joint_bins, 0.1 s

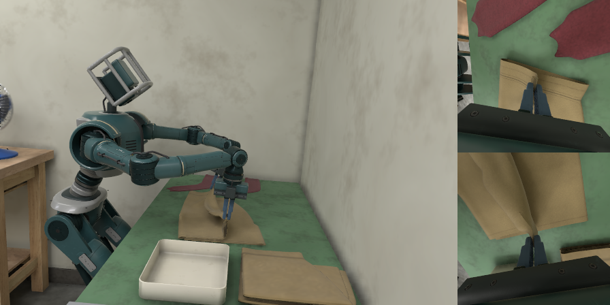R joints 85 44 -79 75 -93 100 -59, 537 -297 96, -8 1 -100, 100 0 -8, 5. L joints 84 29 -86 81 101 -102 -37, 457 136 60, -35 -1 -94, 94 -1 -35, 5. Torso joints 293. Base. Camera 559 -1478 551, -3 98 -20, 100 4 7

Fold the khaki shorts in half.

127 122 127 117 126 126 123 7 127 125 128 123 127 128 125 7 128 128 128 128
